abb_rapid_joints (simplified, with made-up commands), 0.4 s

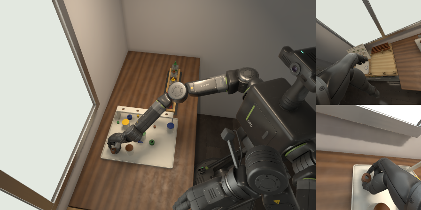R joints 78 18 -114 41 56 -44 110, 709 -249 42, 27 21 -94, 63 -78 1, 14, tips 16 27 124, 16 67 125, 6 44 67, -10 40 59, -21 39 54. L joints 110 39 -55 87 74 -113 40, 480 236 559, 0 0 -100, -100 0 0, 96, tips 15 12 123, 21 -106 124, 4 -106 125, -13 -107 122, -28 -104 102. Torso joints 353. Base. Camera 618 339 1154, -17 -59 -79, -96 28 0
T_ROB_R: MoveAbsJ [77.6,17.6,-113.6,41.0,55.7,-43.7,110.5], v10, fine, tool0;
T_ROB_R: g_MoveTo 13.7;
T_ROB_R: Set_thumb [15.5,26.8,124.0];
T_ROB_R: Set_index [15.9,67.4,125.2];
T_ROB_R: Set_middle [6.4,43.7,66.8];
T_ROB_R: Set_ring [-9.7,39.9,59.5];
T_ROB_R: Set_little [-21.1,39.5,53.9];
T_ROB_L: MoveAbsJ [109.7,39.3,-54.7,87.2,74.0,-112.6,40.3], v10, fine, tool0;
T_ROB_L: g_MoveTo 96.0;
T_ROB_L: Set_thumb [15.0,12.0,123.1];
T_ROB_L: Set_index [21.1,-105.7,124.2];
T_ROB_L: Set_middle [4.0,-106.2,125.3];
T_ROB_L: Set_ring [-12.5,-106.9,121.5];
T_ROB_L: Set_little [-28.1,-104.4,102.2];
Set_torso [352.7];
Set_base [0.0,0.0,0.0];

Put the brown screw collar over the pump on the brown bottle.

T_ROB_R: MoveAbsJ [88.0,32.1,-115.7,68.0,51.6,-57.0,123.8], v300, fine, tool0;
T_ROB_R: g_MoveTo 0.1;
T_ROB_R: Set_thumb [16.4,42.8,119.3];
T_ROB_R: Set_index [17.8,51.3,120.7];
T_ROB_R: Set_middle [6.4,43.7,63.8];
T_ROB_R: Set_ring [-9.8,40.8,58.1];
T_ROB_R: Set_little [-21.1,40.4,51.9];
T_ROB_L: MoveAbsJ [109.7,39.3,-54.7,87.3,74.0,-112.6,40.3], v10, fine, tool0;
Set_base [-0.2,0.0,0.0];
